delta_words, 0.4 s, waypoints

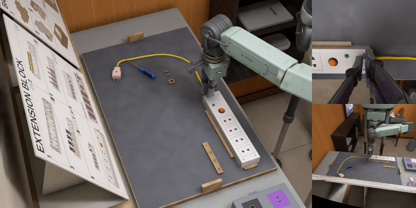R 146 1043 940, 0 100 0, -34 0 94, 4. Base. Camera 1124, -2 76 65, 100 2 0

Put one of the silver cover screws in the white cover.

R down 5 near 3 cw 27 close 4 B500500500
